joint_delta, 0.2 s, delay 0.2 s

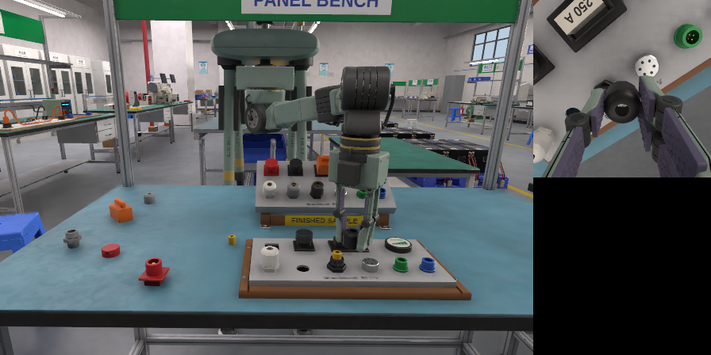R joints -36 100 92 46 81 95 -152, 893 153 92, 0 0 -100, 61 79 0, 31. Torso joints 598. Base. Camera 1429 -4 336, -97 1 -26, 1 100 1

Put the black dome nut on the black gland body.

R500500500500500500500470 B500480500
